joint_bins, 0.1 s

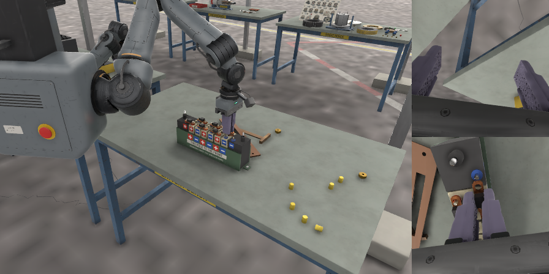R joints 137 1 95 135 50 28 68, 181 -530 145, 0 0 -100, -85 53 0, 12. L joints 61 -16 -22 66 5 -109 25, 674 -11 183, 36 2 -93, -6 100 0, 94. Torso joints 278. Base. Camera -724 -546 660, 85 9 -52, 11 -99 1

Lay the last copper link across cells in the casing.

128 129 128 128 128 128 128 0 128 128 128 128 128 128 128 255 128 128 128 128
